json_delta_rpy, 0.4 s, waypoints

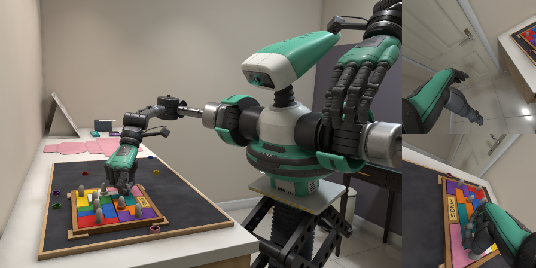R 542 -187 38, 0 0 -100, 77 64 0, 8, tips 17 30 107, 18 62 108, 6 45 64, -10 42 58, -22 41 52. L 402 348 308, 0 0 -100, -100 0 0, 96, tips 15 12 123, 21 -106 124, 4 -106 125, -13 -107 122, -28 -104 102. Base. Camera 902 573 348, -63 -76 -16, -77 63 4

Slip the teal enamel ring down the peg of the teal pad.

{"right": {"position": {"x": -0.3, "y": 0.5, "z": -9.3}, "rotation": {"roll": 0.1, "pitch": 0.0, "yaw": 0.1}, "grip": 0.00, "thumb": {"thumb_x": -0.1, "thumb_y": 1.3, "thumb_z": -1.6}, "index": {"index_x": 0.6, "index_y": -4.6, "index_z": -2.1}, "middle": {"middle_x": 0.0, "middle_y": -0.4, "middle_z": 0.2}, "ring": {"ring_x": -0.2, "ring_y": 0.2, "ring_z": -0.1}, "little": {"little_x": 0.5, "little_y": -0.4, "little_z": 0.1}}, "base": {"forward": -0.1, "left": 0.0, "turn_left": 0.0}}
